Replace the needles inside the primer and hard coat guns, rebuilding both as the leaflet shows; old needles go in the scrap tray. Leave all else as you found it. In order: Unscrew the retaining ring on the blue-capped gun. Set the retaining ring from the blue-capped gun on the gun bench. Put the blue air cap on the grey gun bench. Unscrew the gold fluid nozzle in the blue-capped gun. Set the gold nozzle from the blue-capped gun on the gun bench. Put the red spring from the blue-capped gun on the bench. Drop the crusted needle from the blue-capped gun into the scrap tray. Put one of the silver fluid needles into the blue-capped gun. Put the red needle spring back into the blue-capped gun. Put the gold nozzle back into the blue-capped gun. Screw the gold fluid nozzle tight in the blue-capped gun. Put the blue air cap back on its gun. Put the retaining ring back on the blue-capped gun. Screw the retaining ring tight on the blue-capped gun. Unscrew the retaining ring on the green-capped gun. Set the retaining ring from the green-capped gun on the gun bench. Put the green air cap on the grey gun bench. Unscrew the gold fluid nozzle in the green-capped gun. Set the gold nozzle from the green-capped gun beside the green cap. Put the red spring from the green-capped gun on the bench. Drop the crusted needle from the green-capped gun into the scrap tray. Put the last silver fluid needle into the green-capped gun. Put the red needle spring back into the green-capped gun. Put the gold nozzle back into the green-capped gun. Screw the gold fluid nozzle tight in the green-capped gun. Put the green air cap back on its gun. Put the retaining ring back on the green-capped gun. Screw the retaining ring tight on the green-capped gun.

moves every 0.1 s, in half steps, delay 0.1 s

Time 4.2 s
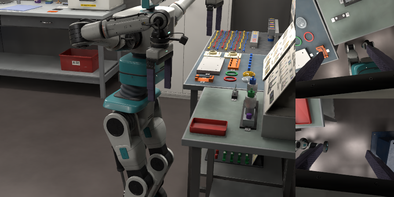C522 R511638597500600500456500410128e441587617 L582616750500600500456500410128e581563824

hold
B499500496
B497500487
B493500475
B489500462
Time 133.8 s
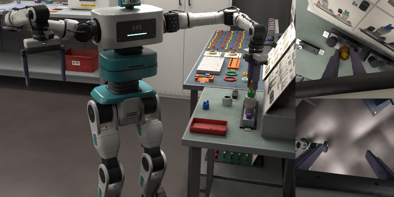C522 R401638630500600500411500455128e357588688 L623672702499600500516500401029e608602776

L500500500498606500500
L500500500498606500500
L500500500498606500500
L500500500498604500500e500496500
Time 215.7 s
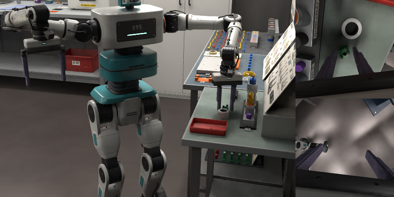C522 R401638630500600500411500455128e357588688 L589690686500600500400500492047e606606757

L503438497500514500500
L506428492500526500500
L513426486500532500500e496470491
L519430479502534500500e492468485
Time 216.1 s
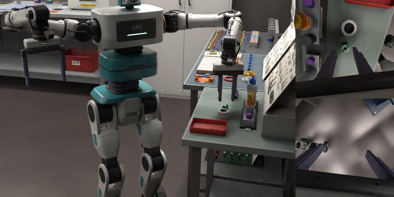C522 R401638630500600500411500455128e357588688 L590676685500600499400500505047e606600758

L527436468502534500500
L535444460500534500500
L543454452500534500500
L547466449500534500500
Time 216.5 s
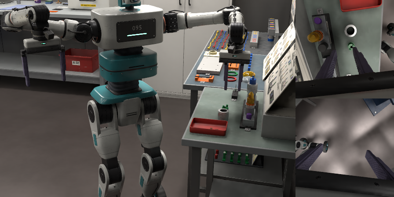C522 R401638630500600500411500455128e357588688 L597663677500600500405500531047e603596751

L550478446500534498500
L552484444500534498500
L545492451500530498500
L535498460500522498500
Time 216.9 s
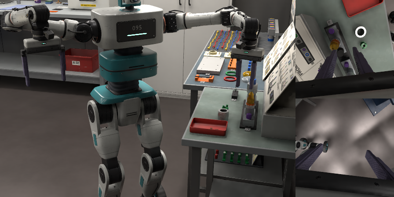C522 R401638630500600500411500455128e357588688 L608658666499600500416499554047e597596738

L521500476500512498500
L508502492
hold
hold
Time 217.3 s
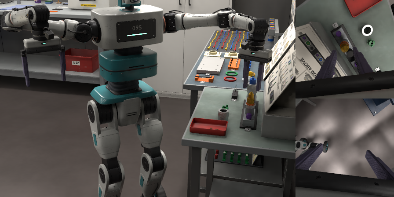C522 R401638630500600500411500455128e357588688 L611658661500600500420499560047e594597734

L500512500
L500526500e503504505
L502550500e504514509
L502566500
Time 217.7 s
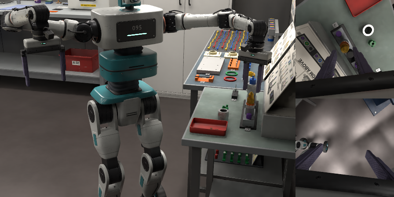C522 R401638630500600500411500455128e357588688 L612662661500600500420500560047e595598735

L500558500500500500500
L500534500
L500512500
L500502500
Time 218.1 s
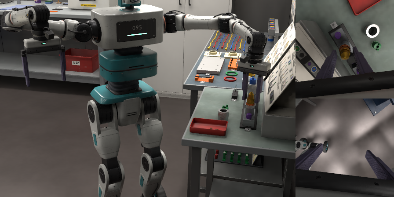C522 R401638630500600500411500455128e357588688 L612672662500600500420500560047e596602735

hold
L500500500500500500460
L500500500500500500460
L500500500500500500460
hold
L502500500500500500471
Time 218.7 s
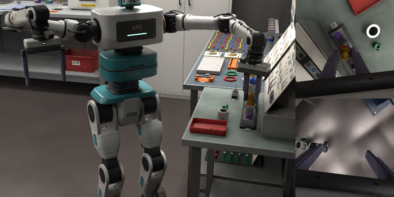C522 R401638630500600500411500455128e357588688 L612672662500600500420500560029e596602735

hold
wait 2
L502500500500458500500
L502500500500414500500
L500500498498396500500e501492504
